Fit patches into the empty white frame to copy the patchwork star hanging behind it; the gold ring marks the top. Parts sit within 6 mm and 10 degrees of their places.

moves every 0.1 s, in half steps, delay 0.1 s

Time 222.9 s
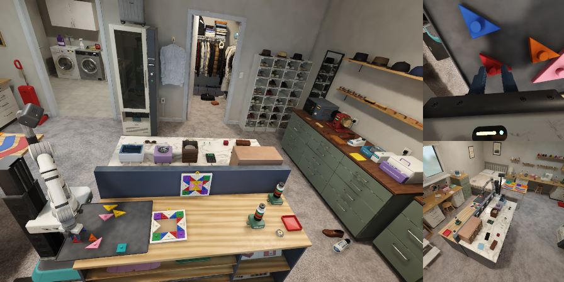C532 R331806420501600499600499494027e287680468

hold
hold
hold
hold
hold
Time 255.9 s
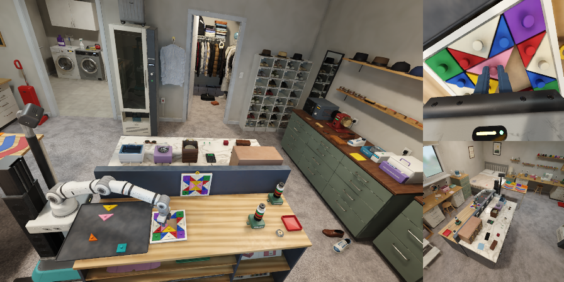C532 R457806456502600501522499598014e364736469

hold
R500500500500500500512
hold
hold
hold
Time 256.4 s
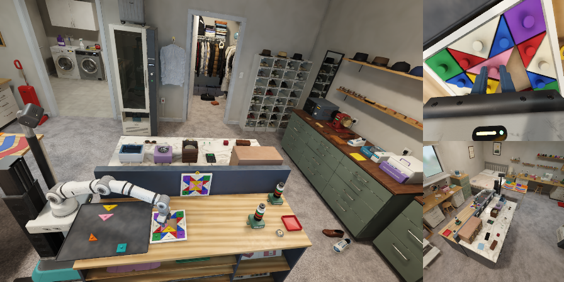C532 R457806456502600500522499598026e364736469

R499492498
R497478497
R487462498
R472450504500498500500
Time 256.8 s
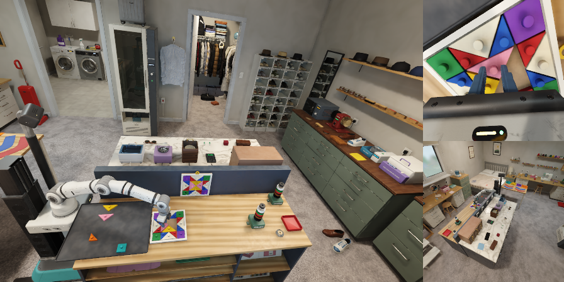C532 R457804455502600501522499598026e364735469

R445450512500496500500
R416460520500492500500
R393476526499492498500
R385488529499490498500
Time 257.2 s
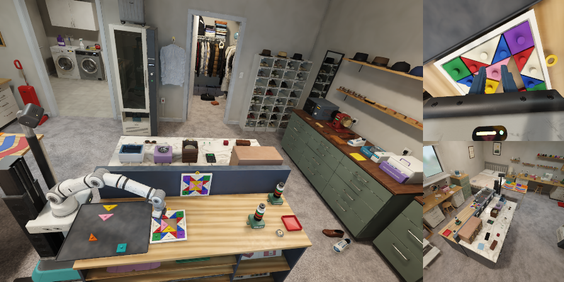C532 R447795458502600501519499598026e355720471

R383496530499490498500
R385500529500490500500
R383500530500490500500
R385500529500490500500
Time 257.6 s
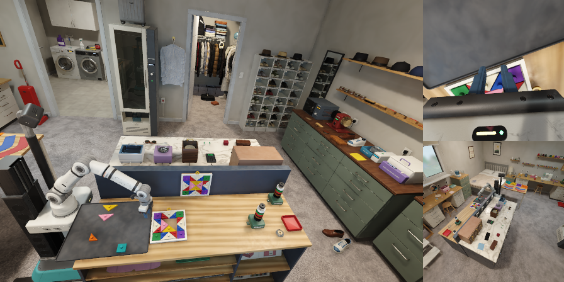C532 R424794464504600500512499599026e336700475

R384500527500490500500
R384500527500490500500
R384500527500490500500
R385500529500488500500
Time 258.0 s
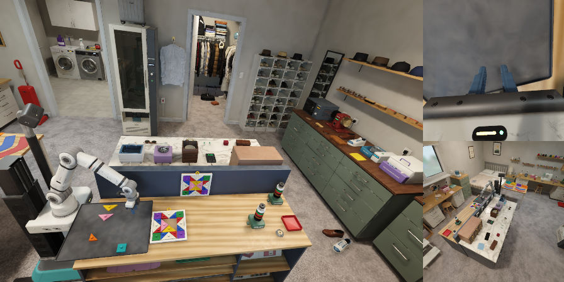C532 R401794470505600500505499600026e317688478

R387500528500488500500
R387500528500488500500
R386502527500486500500
R387508528499486498500
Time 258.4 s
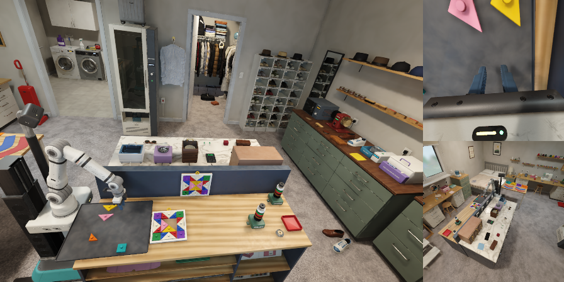C532 R378794476506600500497500600026e298681481

R398516524499486498500
R416526520500488500500
R443532514502490499500
R469532509502492499500
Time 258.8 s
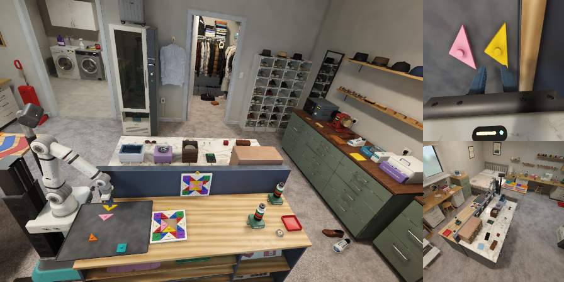C532 R357797481508600501487500599026e281679482

R486524503500494500500
hold
hold
hold
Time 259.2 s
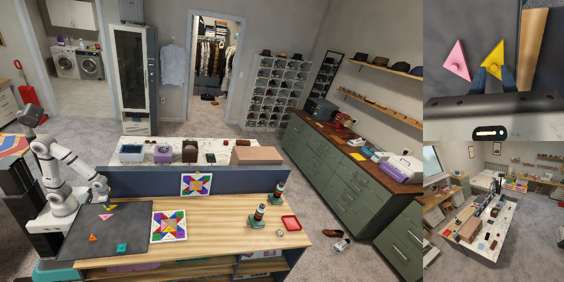C532 R353802483508600501483500599026e281679482

hold
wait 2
R503510501
R503518503501500497500
R503522503
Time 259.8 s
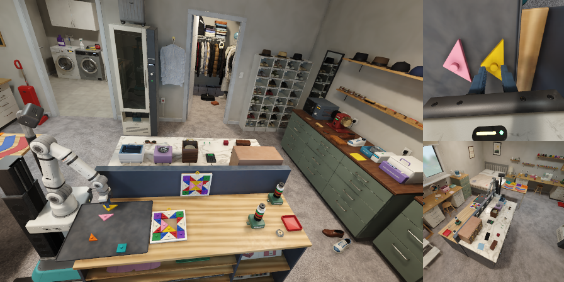C532 R353802483508600501483500599026e281679482

R501516502
R500510500
R500504500
R500500500
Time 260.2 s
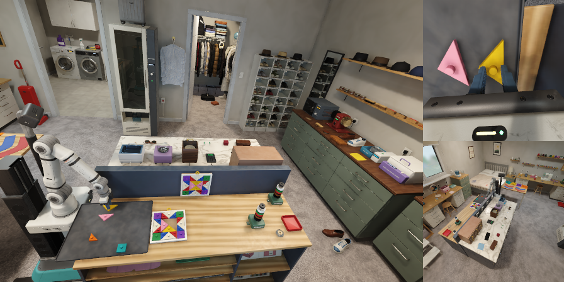C532 R354806483509600502483500599026e285679482

hold
hold
R500500500500500500474
hold
hold
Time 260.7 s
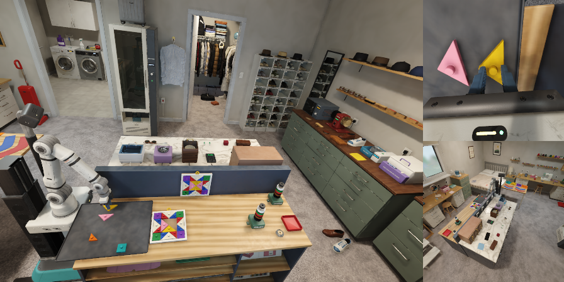C532 R354806483509600502483500599024e285679482

hold
hold
hold
R499490498
R497476499
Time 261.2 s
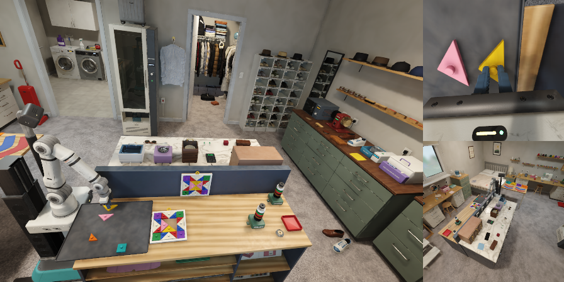C532 R354806483509600502483500599014e285679482

R505460496
R521448494
R552448492499502503500
R587460487
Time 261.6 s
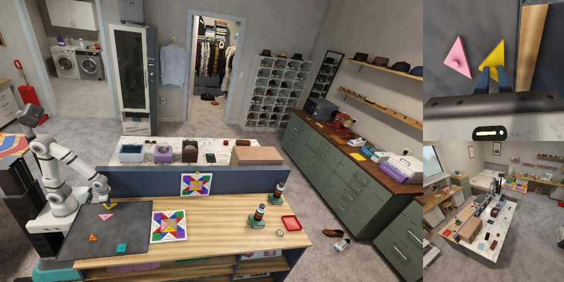C532 R355799482509600502483500599014e280679482

R611476483500502500500
R621490481500502500500
R619496482
R621500481499502498500
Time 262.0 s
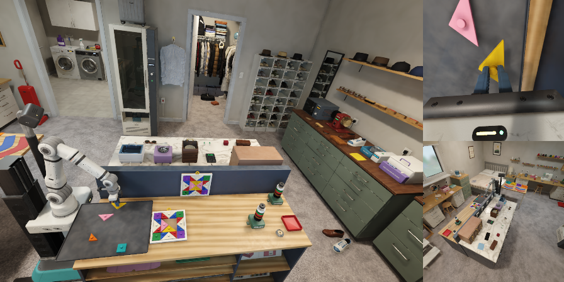C532 R375793479508600501484500599014e294680481

R621500481
R619500482
R621500481
R621500481
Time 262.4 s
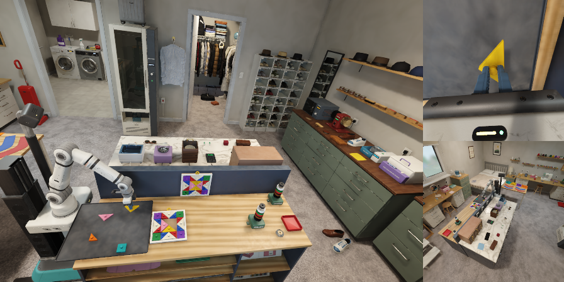C532 R399793475508600501485500599014e314687480

R621500481
R619500482500498500500
R619500482
R621500481
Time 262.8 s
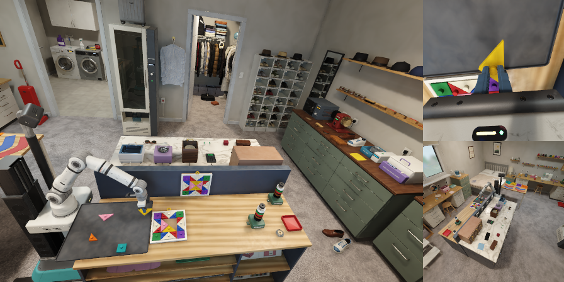C532 R424793471508600501485500599014e333698478

R621502481
R621502481499498498500
R611508483
R595514487499498498500
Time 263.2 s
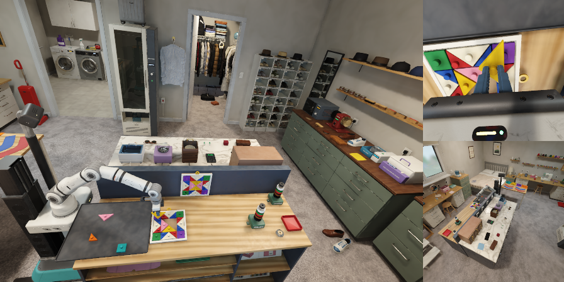C532 R448794467507600501484500599014e352716475

R569520490
R542522493499498498500
R520516497
R508508499
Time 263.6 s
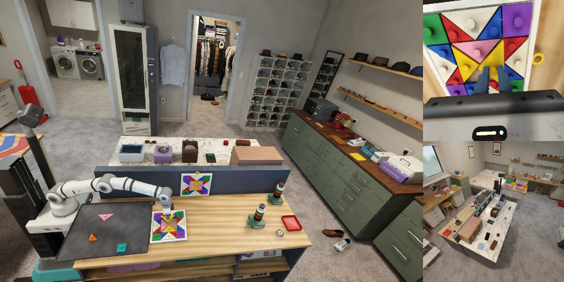C532 R462798464507600501483500599014e365737473

hold
hold
hold
R499506503501500497500
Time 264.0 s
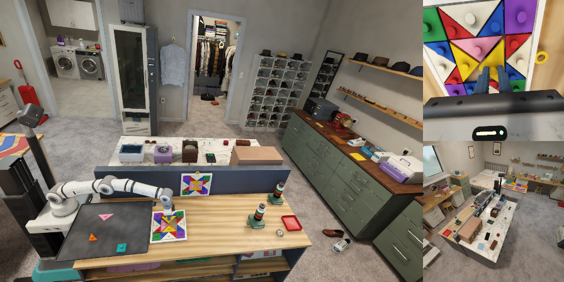C532 R463799464508600501482500598014e366739473

R499516504
R499520504501498497500
R501522504
R501518502
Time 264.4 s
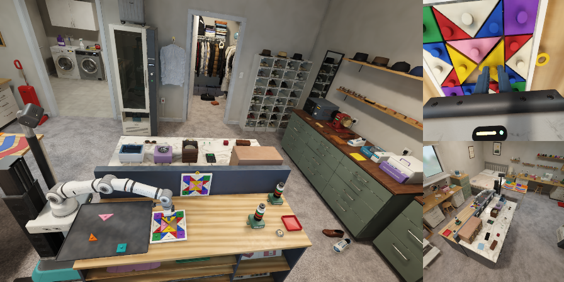C532 R464802465509600502482500598014e365737474

R499516503
R499512503
R499508503
R500504500
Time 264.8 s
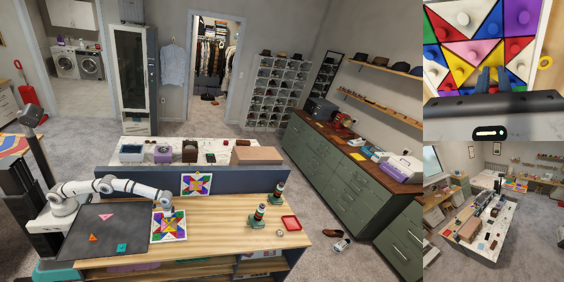C532 R464805465510600502482500598014e366738474

hold
hold
hold
R498498501500500500512
hold
